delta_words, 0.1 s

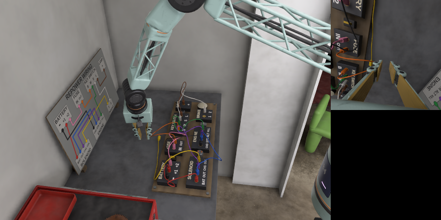R -160 958 1051, 0 96 28, -100 0 2, 29. Base. Camera 1027, -3 61 79, 100 6 0

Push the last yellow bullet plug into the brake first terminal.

R right 18 down 4 away 6 tipaway 0 B500500500
